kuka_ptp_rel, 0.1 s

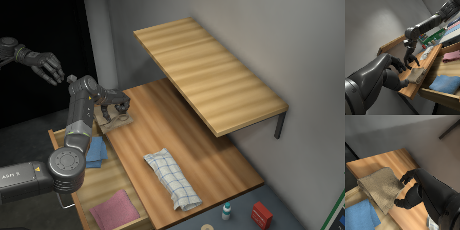R joints 87 4 -79 74 45 -69 52, 616 100 839, 7 2 -100, 94 35 7, 55, tips 15 12 125, 24 82 125, 6 82 125, -10 40 66, -21 39 60. L joints 60 93 -65 117 -2 24 82, 459 277 920, 43 -52 -74, -48 56 -67, 26, tips 15 -26 124, 24 -67 125, 6 -67 125, -10 -40 66, -22 -39 59. Torso joints 189. Base. Camera 348 -911 1771, 32 66 -68, 89 -45 -1

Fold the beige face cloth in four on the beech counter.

R: PTP_REL {A1 -0.28, A2 -0.03, A3 -0.15, A4 0.01, A5 -0.41, A6 0.00, A7 0.43}
R: GRIP(55.6)
